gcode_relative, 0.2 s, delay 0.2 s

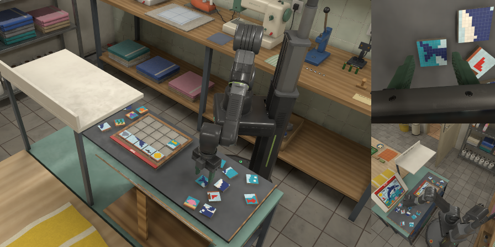R 238 491 54, 0 0 -100, -74 67 0, 56. Base. Camera 359 1421 1081, -2 -77 -63, -100 -2 6

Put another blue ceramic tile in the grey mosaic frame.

G91 G1 X-0.1 Y-0.3 Z-3.8
